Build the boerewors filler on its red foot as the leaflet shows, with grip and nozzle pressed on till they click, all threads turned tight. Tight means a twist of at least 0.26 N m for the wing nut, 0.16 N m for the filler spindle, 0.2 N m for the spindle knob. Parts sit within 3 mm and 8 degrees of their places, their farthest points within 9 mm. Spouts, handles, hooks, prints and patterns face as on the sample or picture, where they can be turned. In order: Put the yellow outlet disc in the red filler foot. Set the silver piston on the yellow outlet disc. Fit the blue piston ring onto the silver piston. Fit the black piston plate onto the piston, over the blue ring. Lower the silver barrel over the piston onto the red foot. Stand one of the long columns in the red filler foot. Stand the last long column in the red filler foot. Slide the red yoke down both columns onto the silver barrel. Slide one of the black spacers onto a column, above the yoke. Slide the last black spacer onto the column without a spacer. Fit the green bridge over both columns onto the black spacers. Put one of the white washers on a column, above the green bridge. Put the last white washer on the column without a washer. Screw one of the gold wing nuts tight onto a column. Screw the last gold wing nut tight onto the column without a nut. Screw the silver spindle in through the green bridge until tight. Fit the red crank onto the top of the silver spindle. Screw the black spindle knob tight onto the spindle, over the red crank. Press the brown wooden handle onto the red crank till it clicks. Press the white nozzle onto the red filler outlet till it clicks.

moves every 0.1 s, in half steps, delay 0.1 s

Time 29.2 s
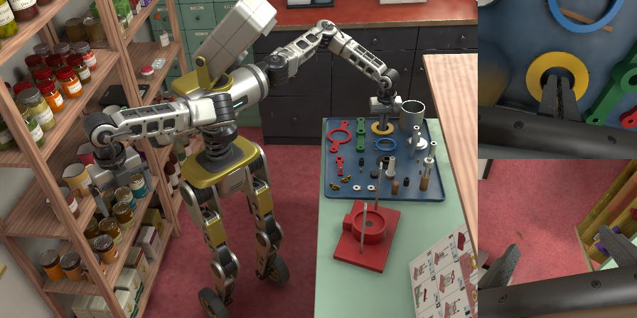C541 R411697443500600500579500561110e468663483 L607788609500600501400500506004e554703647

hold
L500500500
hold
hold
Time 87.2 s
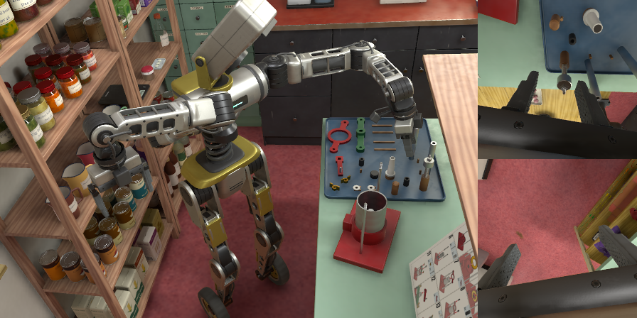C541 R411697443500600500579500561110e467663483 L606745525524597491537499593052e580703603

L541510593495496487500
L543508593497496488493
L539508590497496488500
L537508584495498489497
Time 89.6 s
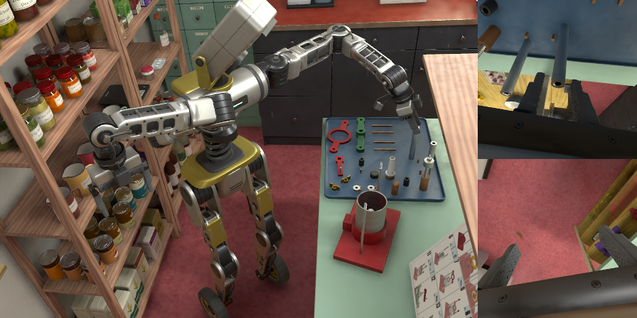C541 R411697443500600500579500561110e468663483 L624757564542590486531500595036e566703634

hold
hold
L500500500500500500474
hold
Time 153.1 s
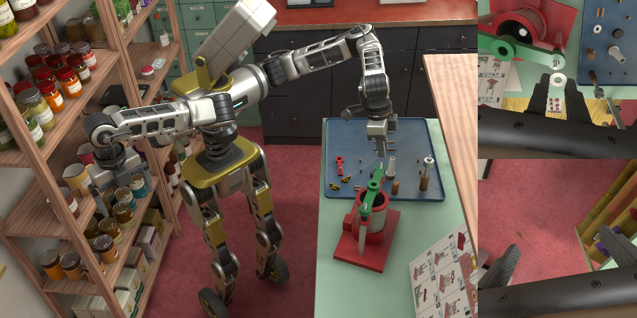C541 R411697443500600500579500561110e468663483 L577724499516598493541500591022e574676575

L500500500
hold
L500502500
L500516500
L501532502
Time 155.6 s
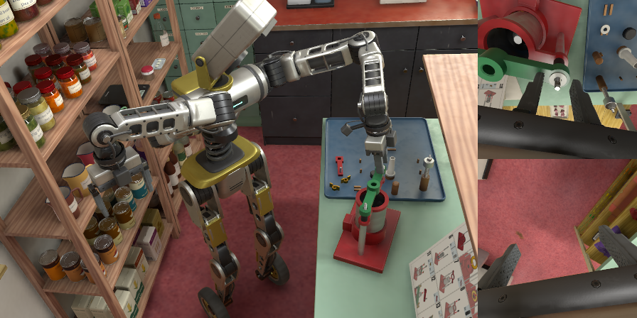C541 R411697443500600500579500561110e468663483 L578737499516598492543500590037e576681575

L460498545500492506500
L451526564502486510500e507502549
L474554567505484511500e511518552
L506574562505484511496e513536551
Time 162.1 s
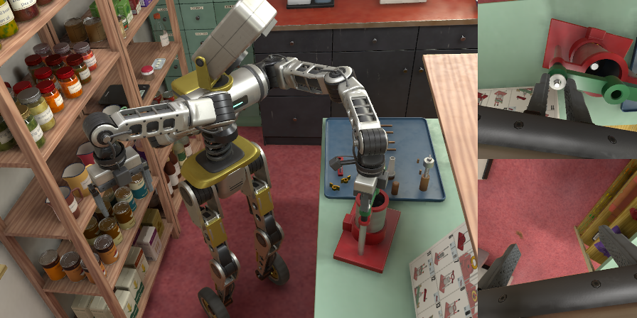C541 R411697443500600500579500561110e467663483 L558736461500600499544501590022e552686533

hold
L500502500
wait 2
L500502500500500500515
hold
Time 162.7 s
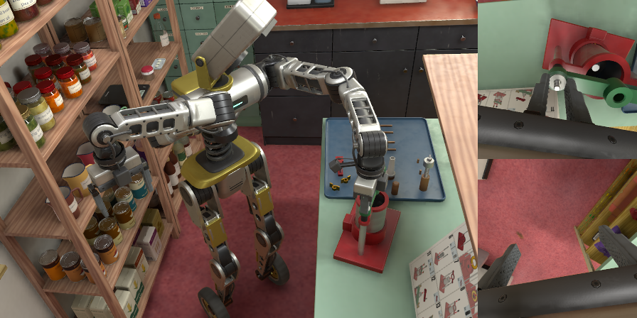C541 R411697443500600500579500561110e467663483 L558737461500600499544501590022e553686533

hold
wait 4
R496500502501500502500
R490500502502500504500
R484498502501500508500e500510489
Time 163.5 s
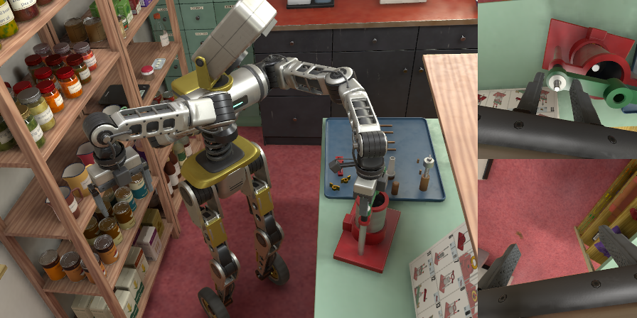C541 R411697443500600500579500561110e467663483 L558738461500600499544501590037e553686533

R476496506503500512500e502518484
R472496510504500514500e499518483
R466494512505500517500e499522481
R462490513508498520500e500526478
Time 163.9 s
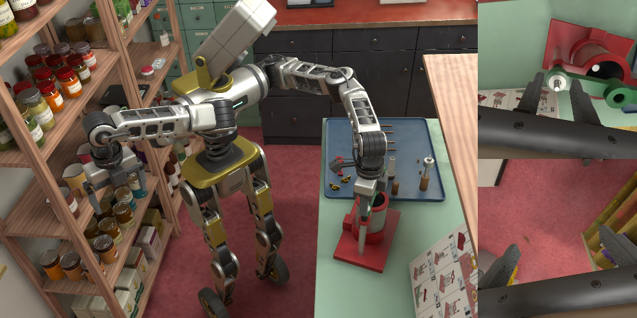C541 R406696445492600502579505561110e468666480 L558738461500600499544501590037e553686533

R459484515510498524500e498530475
R455480521512498528500e499538472
R454476525513498531500e499542472
R456468529516500532500e497546471
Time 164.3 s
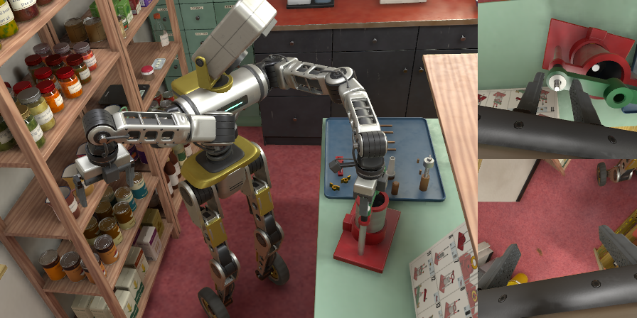C541 R396693448474596509576515563110e467673474 L558738461500600499544501590037e553686533

R459460532519500535500e494550470
R464452534522498538500e491556469
R476444536526498541500e490562470
R488436538531500543500e488566472
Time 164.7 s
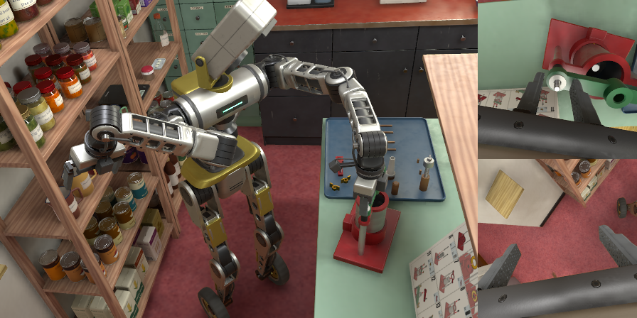C541 R387684455449584521570526566110e466684468 L558738461500600499544501590037e553686533

R501430539534502544500e485570474
R517424536537504547500e481578475
R536422535540506549500e476580478
R558424530541508548500e473582483
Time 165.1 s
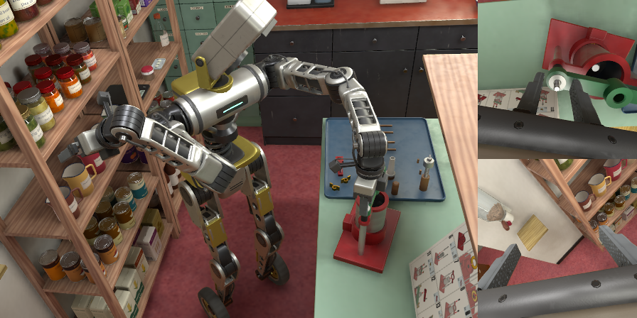C541 R387668464425554539561531573110e463699462 L558737461500600499544501590037e553686533

R580430525542512550500e469586487
R604440520543514551500e465590493
R624454516545518551500e458590498
R642474514546522553500e453588502
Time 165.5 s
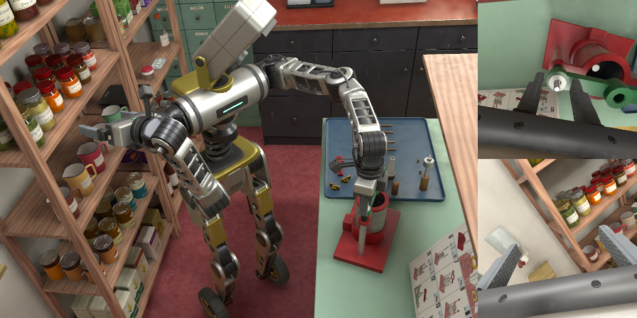C541 R405653469417508555555529578110e456718459 L558738461500600499544501590037e553686533

R659500512542526554500e447590509
R669528516537530552500e444582512
R671556542525538539500e447566513
R656580583507548521500e454544508
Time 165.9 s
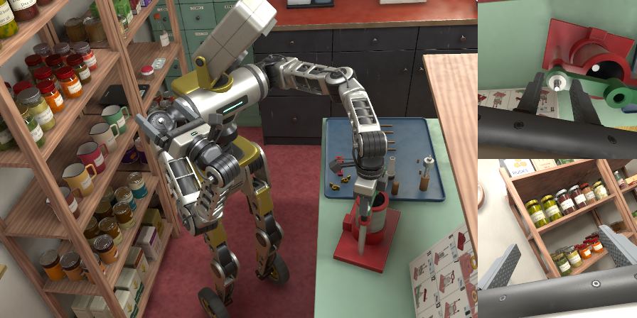C541 R439652473436458564559526576110e446737461 L558738461500600499544501590037e553686533

R626596621483552496500e465520499
R599608639463548474500e481496491
R582616639449540465500e494480485
R575618629440530464500e506468482
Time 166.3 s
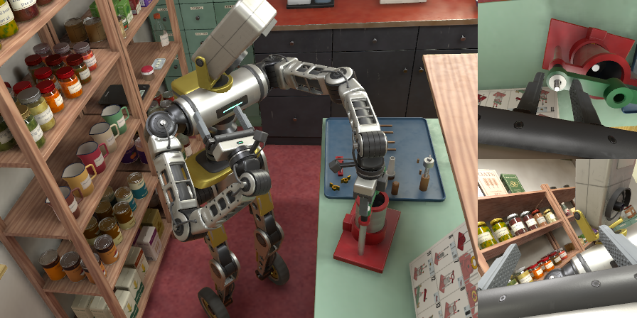C541 R469673496463463585582530549110e438743462 L558738461500600499544501590037e553686533

R572618617436522466500e518458482
R570618601434518467500e523452482
R567618583434514467500e525448483
R562620561433510465500e526446485
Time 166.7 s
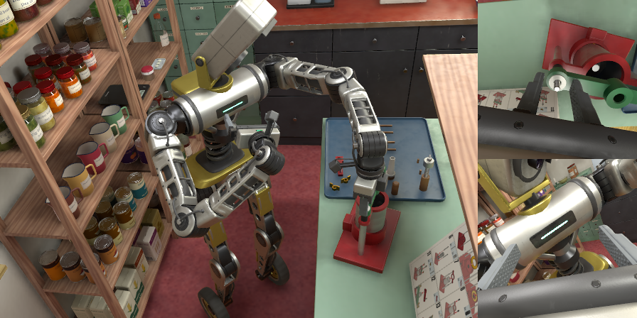C541 R485699522476513596595523521110e441736459 L558738461500600499544501590037e553686533

R557620539432506461500e525444487
R553616519433500459500e523442488
R548610500434494456500e523446493
R545600483436488455500e519448494
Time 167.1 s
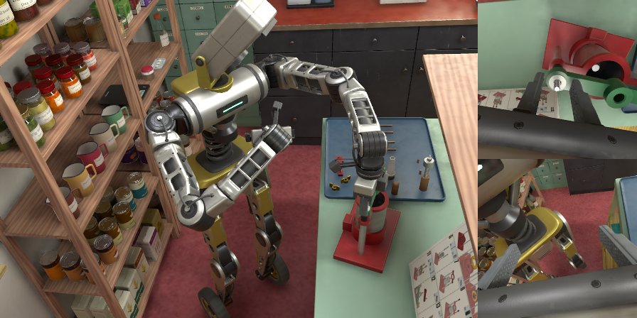C541 R497726531490562578599503511110e447725456 L558738461500600499544501590037e553686533

R544586471439484458500e517446495
R542576461443480461500e516448498
R537564454445476462500e513452499
R536552451447474466500e511456500
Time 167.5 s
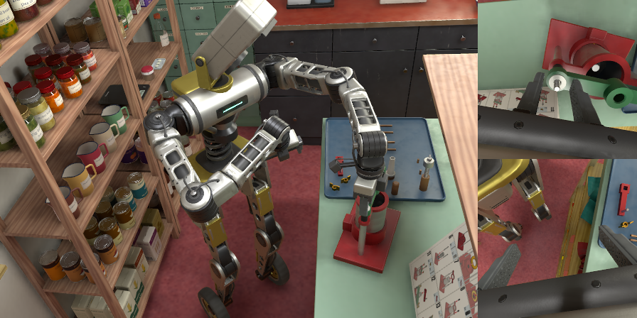C541 R507747526507590542594480527110e451714456 L558738461500600499544501590037e553686533

R534542451450472469500e509460501
R532532452454472472500e507460501
R527524454455472475500e507462501
R525516457458472478500e505468502
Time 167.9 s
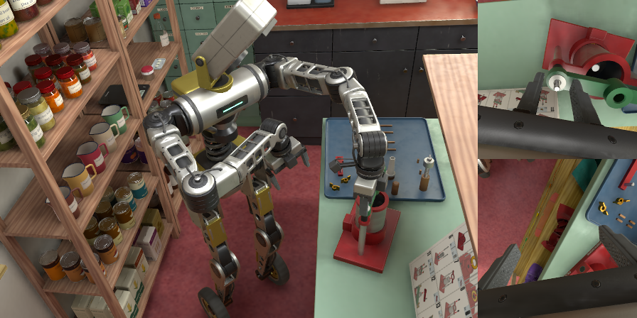C541 R514757515525596509579474555110e453705456 L558738461500600499544501590037e553686533

R523510460462472481500e503466503
R520506464465474484500e504468505
R517502469470478486500e501474502
R513502475474480489500e501476502
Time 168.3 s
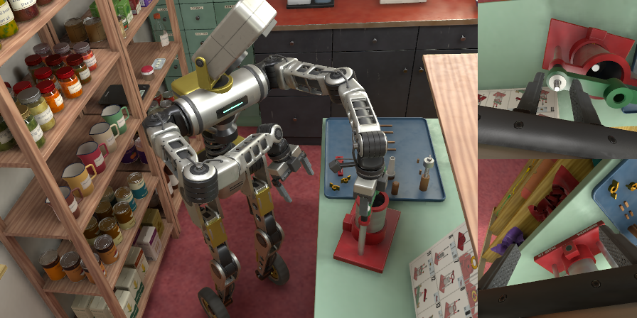C541 R519759506539591488562484577110e454698457 L558737461500600499544501590037e553687533

R511502480476480490500e501482502
R510498483479484491500e501482502
R507498486482488494500
R506498489488490496500
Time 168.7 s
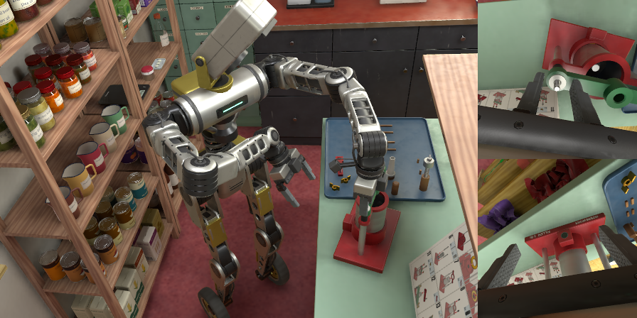C541 R522759501549585478549495587110e454693457 L558738461500600499544501590037e553686533

R503500492493492499500
R500500496496496500500
hold
hold
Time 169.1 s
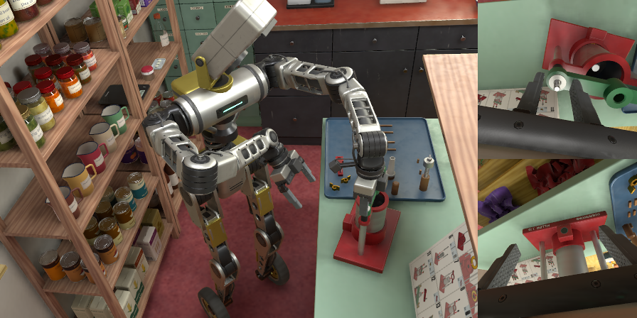C541 R523759499551582475544500590110e454692457 L558738461500600499544501590037e553686533

R517510493500500500492 L492488506
R536522487500500500474 L483478516
R555534481 L463486537
R570542475502502499482 L446504557501502502500e540474550
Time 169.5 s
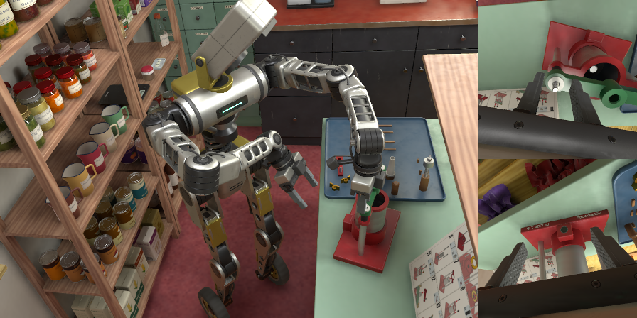C541 R527762498551582475544500590084e456694458 L556735462500600499544501590037e554684535

R579546471 L449518575
R580546469499500498496 L462530585502502499497
R564542476 L481540590
R539532484 L499546591
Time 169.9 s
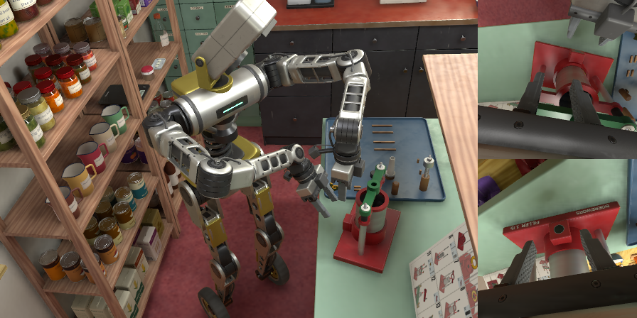C541 R541770492551582475544500590062e463701462 L547737475500600499545501589037e564680548

R518518492 L506548593501502502500
L508548592
L507550590503502501500
R502494490 L507556599507504501496
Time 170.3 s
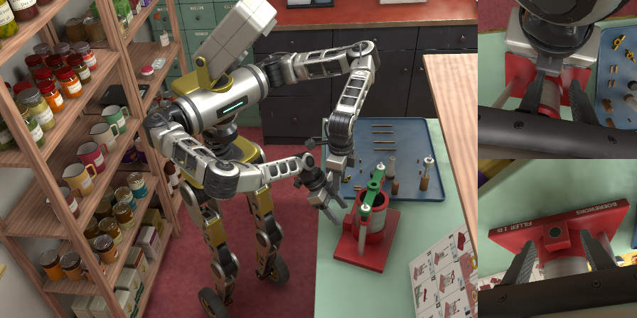C541 R548777491552582475543500590062e466705465 L547748497500600497546502589035e574683565

L503566611
L501576617513506501495e517524573
L503574607e512528566
L498590611e509538559
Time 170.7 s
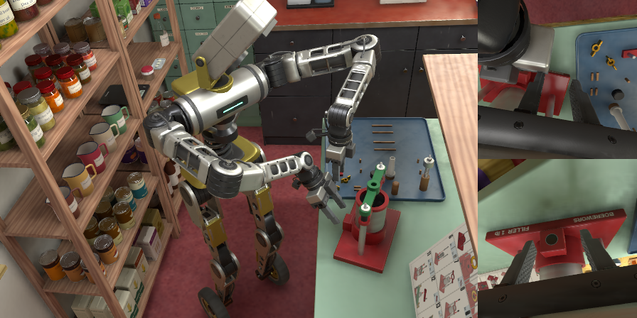C541 R548778492552581472542504591062e468706466 L549755512500600494546506589036e579687582

L505578565504504498500
L504574542
L502562521502502499500
L501548508
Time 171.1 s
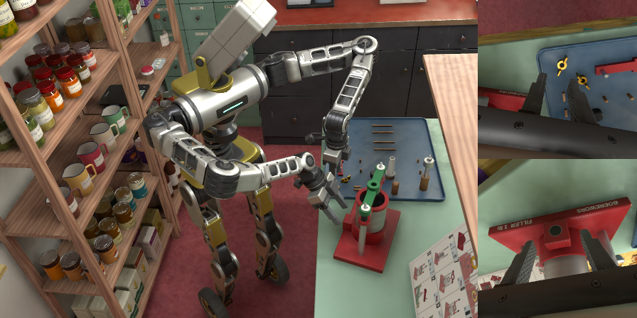C541 R549776489552581474544501590062e466704465 L549774532500600500548500587030e580696593

L503526501
L500508500
hold
R500500500 L500500500
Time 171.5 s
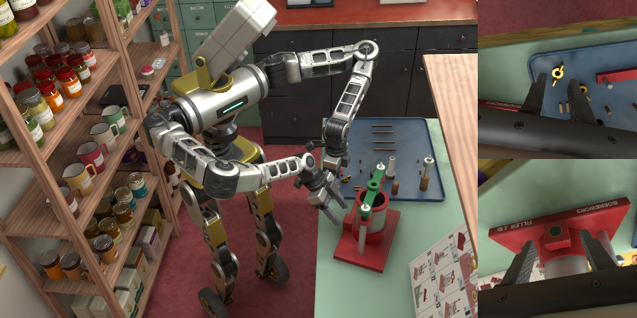C541 R549776489552582475544500590062e466704464 L549781533500600500549500587030e581698592

L500502500
R507510495 L500510500500496500500
R511522491 L502522499500490500500
R516528491500498500500 L502530499500492500500
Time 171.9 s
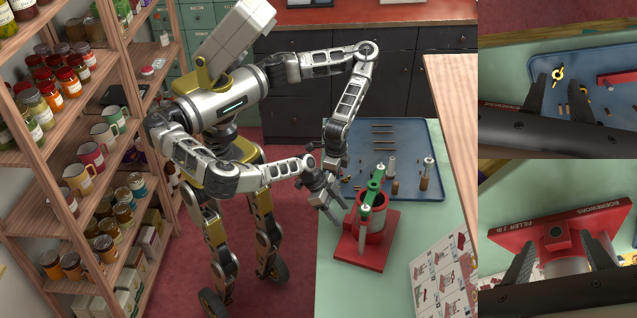C541 R550777489552582475544500590062e466705465 L549782533500600500547500588030e581699591

R516526491 L502534499
R515524494 L500530500
R513520495 L500520500
R507512497 L500510500
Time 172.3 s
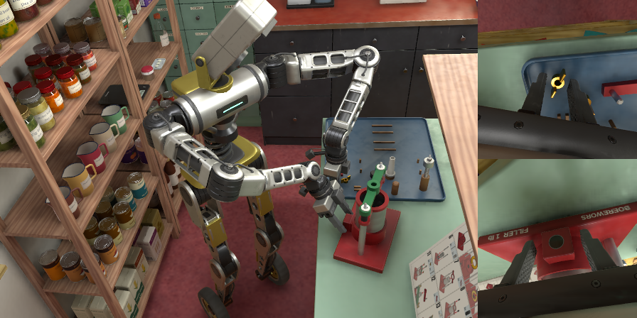C541 R553783487552582475543500590062e468709466 L550789533500600500545500589030e581702589

hold
R500500500
R500500500500500500465 L500500500500498500478
hold
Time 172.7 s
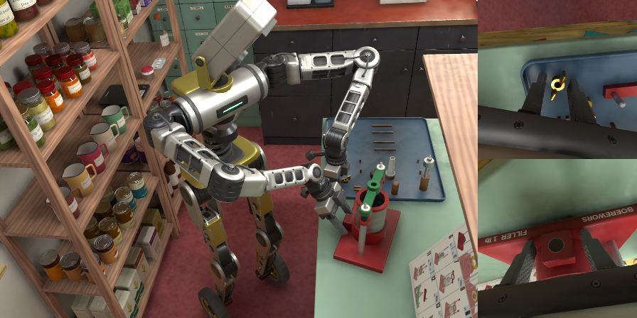C541 R554784487552582475543500590062e468710467 L550790533500600500545500589030e581703589

hold
R500500500
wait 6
L500480500e500486504
L500458500e500474511
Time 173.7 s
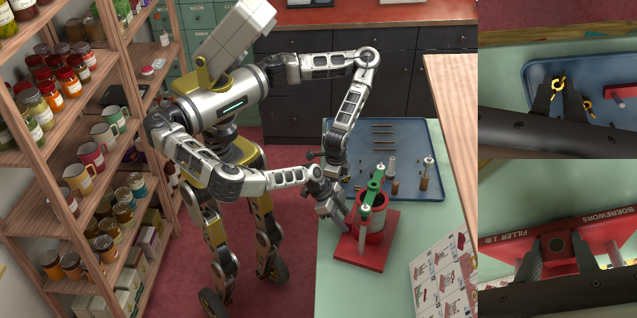C541 R554784487552582475543500590039e468710467 L550790533500600500544500590016e581703589

L500432500
L500412500
L502400499500496500500
L504400494500490500500
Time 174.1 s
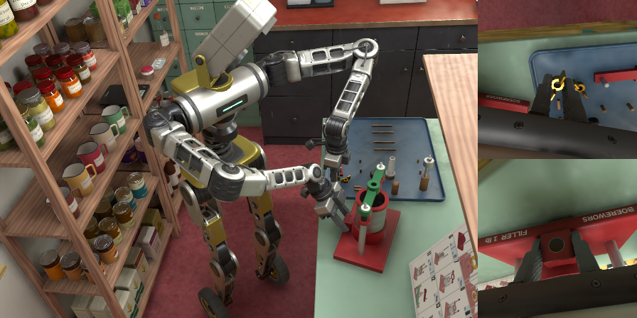C541 R554784487552582475543500590039e468710467 L550776533500600500544500590016e581696593

L511410485500472500500
L519422477500454500500e492462497
L523438473500444500500e493468488
L524450470502440499500e498480484
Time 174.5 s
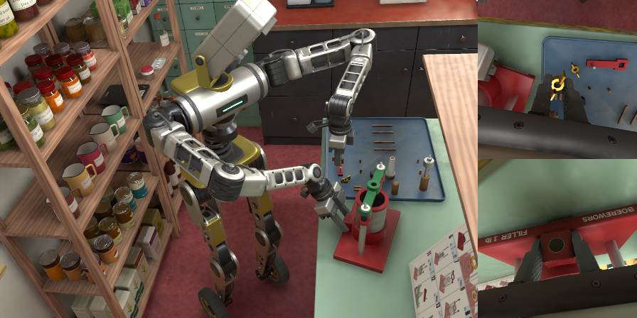C541 R554784487552582475543500590039e468710467 L552756530500600499525500597016e579689596

L524462468500440500500e497484477
L526468468500438500500e496480480
L526470470500436500500e496482480
L526470470500438500500e496482480
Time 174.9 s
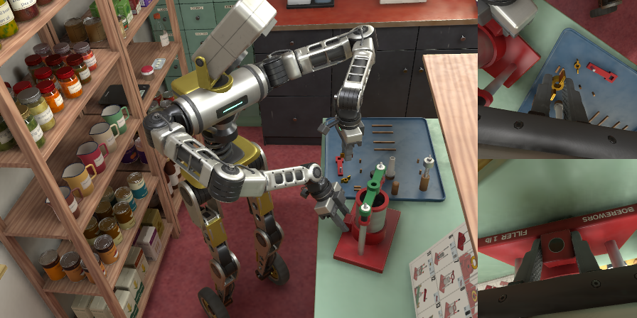C541 R554784487552582475543500590039e468710467 L557746523500600500478500598016e578684592

L526470468500438500500
L526472468499436498500
L524470468499436498500
L524470470500438500500
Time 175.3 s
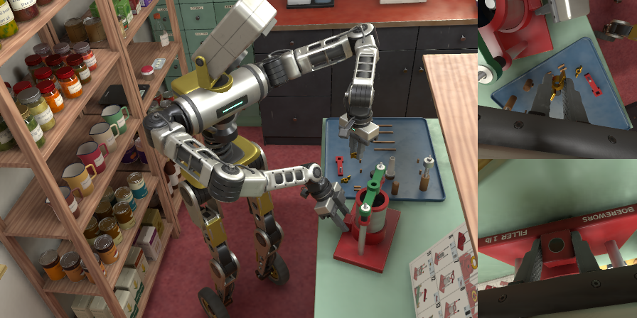C541 R554784487552582475543500590039e468710467 L563740516500600500435500576016e577681586

L526470470500438500500
L526470468500436500500e489478474
L526470470499436498500e487476475
L526470470499436498500e487480475
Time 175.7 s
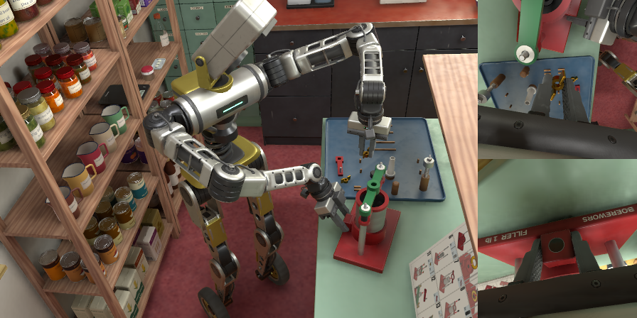C541 R554784487552582475543500590039e468710467 L569733509500600501407499537016e576677581

L526470470500436500500e488484472
L524472468500440500500e488484470
L519480473500448500500
L516488480499458498500
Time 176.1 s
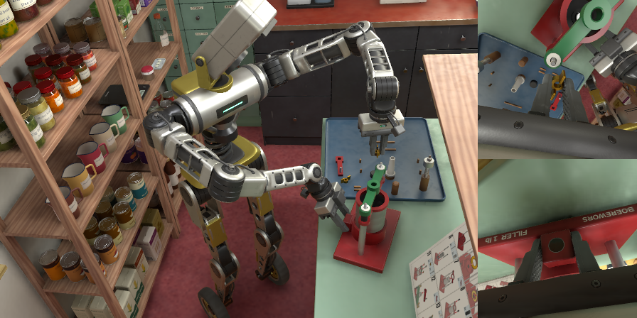C541 R554784487552582475543500590039e468710467 L574726502500600500401500489016e573673574

L511496489499476498500
hold
hold
hold
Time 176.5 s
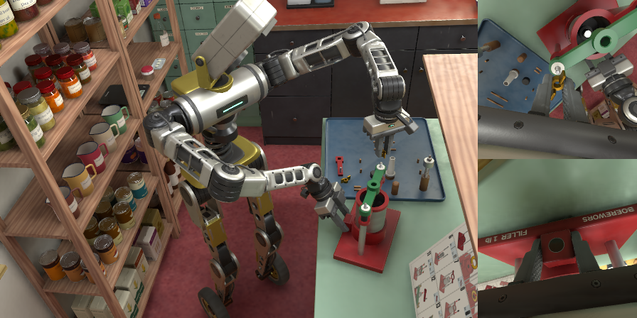C541 R554784487552582475543500590039e468710467 L577725499500600500405500470016e572672571

hold
L500514500
L498528501499500503500
L500534500
L500530500
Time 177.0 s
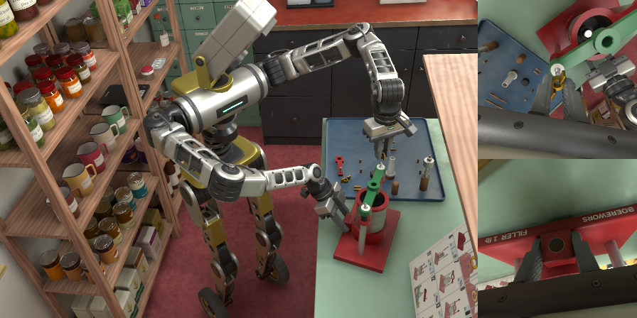C541 R554784487552582475543500590039e468710467 L576728500500600500405500470016e573673572

L498524501
L500520500
L500516500
L500514500500508500500
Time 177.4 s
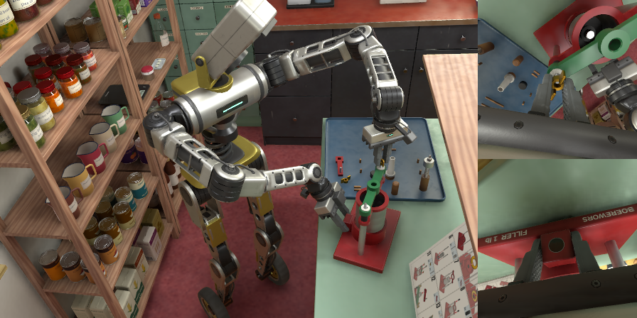C541 R554784487552582475543500590039e468710467 L576733500499600500405499470016e574676572

L500508500500546500500
L500504500500586500500
L500504500500606500500e504512498
L500504500500610500500
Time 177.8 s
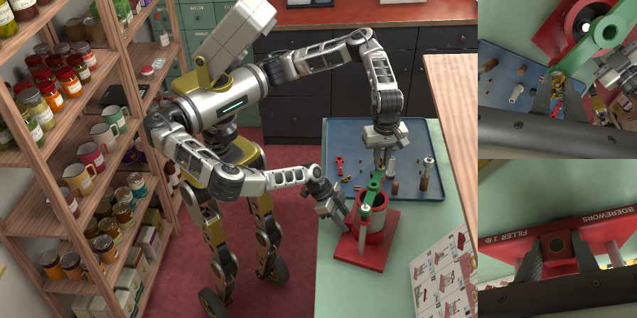C541 R554784487552582475543500590039e468710467 L577735499499600500400499503016e574678572

L500504500500610500500
L500504500500610500500e503508501
L500504500500610500500
L500504500500604500500
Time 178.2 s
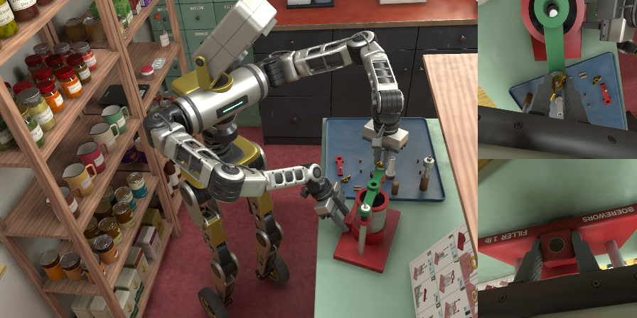C541 R554784487552582475543500590039e468710467 L577735499499600500434499575016e575680571

L500504500500566500500
hold
hold
hold
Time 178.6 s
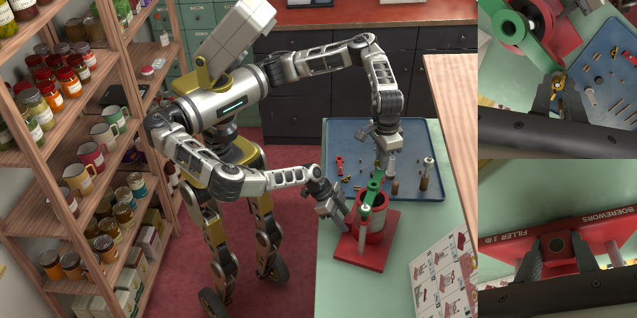C541 R554784487552582475543500590039e468710467 L577735499500600500478500597016e575681571

L500502500500500500528
L500500500
L501490491
L506482482
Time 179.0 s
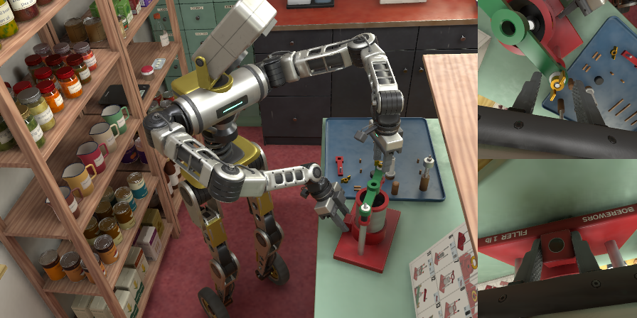C541 R554784487552582475543500590039e468710467 L577735499500600501478499597044e575681571

L522486484500494500500
L539496490500488500500
L537502485500484500500
L522502474500484500500
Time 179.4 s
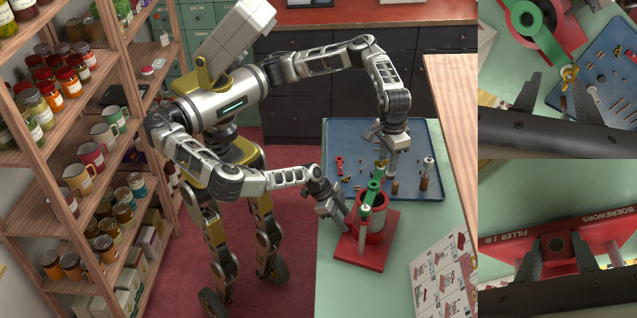C541 R554784487552582475543500590039e468710467 L580733497500600501475499597044e574681568

L499500466499484498500
L481498465499484498500
L464500476500484500500
L458500492498484501500
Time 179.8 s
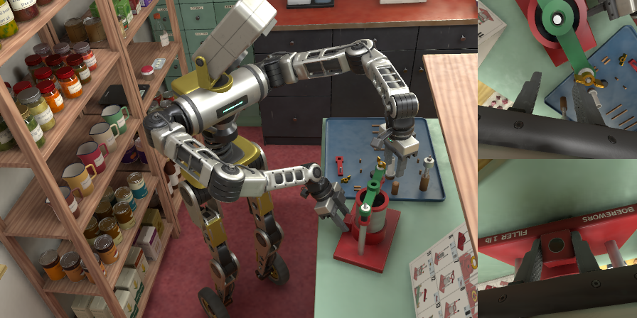C541 R554784487552582475543500590039e468710467 L582733490500600501462499592044e572681561

L463500511500486500500e501484517
L477500527500484500500e507486527
L496500536500484500500
L515500541500484500500
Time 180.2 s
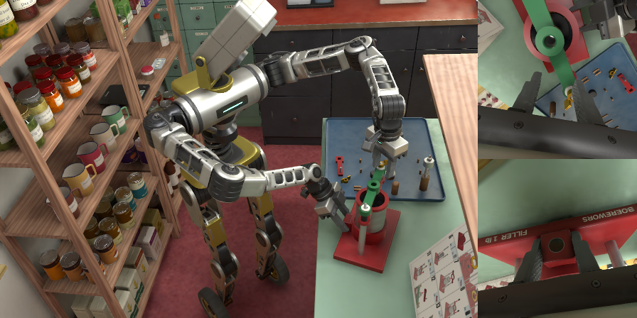C541 R554784487552582475543500590039e468710467 L575733491500600500451500587044e572679563

L534500536501484502500
L545502525503484501500
L546502507502484499500
L538502487500486500500
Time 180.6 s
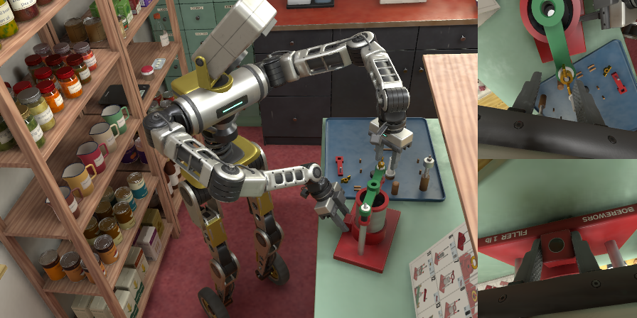C541 R554784487552582475543500590039e468710467 L581733498499600500441499580044e575680570

L520500470500486500500
L502500462499484498500
L482500462499484498500
L468500470500484500500
